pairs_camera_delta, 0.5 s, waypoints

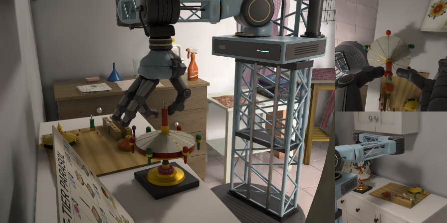R -14 9 890, 2 96 29, -87 16 -47, 27, tips 0 -28 158, 30 121 160, 0 23 160, -30 120 161. Base. Camera 1283, -2 -95 -30

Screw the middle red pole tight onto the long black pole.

position x=+1 y=+1 z=+0 rotation rx=-0.9 ry=-44.1 rz=-13.9 grip=-2 thumb thumb_x=+0 thumb_y=+3 thumb_z=+0 index index_x=+0 index_y=+4 index_z=-3 middle middle_x=+0 middle_y=+0 middle_z=+0 ring ring_x=+0 ring_y=+4 ring_z=-3 | base forward=+0 left=+0 turn_left=+0.0
